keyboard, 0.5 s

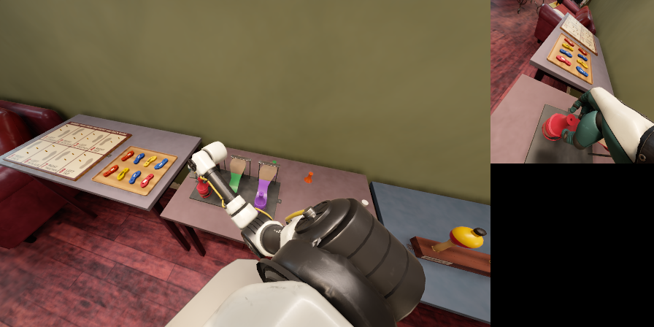R -206 608 479, 0 100 -1, -86 0 50, 22, tips 15 21 124, 15 73 126, 6 43 74, -10 41 65, -22 39 59. Base. Head -44 46. Camera 758, 0 73 69, 100 0 0

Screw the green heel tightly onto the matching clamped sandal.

> d60 r56 w33 e4 ring 0 -1 1
